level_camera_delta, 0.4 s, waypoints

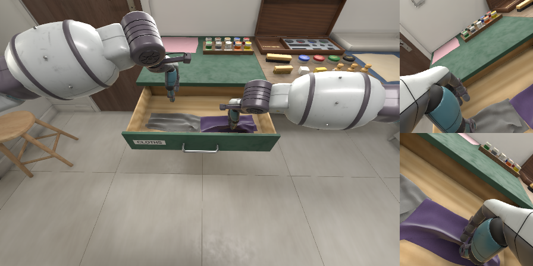R 151 514 458, 0 100 -7, 2 7 100, 4, tips 21 43 153, 30 68 155, 6 67 155. L -106 362 488, 0 100 -2, -2 -2 -100, 42, tips 21 -27 153, 30 -89 155, 6 -89 154. Base. Camera 1224, 0 79 62, 100 0 0

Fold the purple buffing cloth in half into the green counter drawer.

R499482498488500501496t500506500i500492499m500494500 L500500500500500500499t500500500i500500500m500500500 B500500500
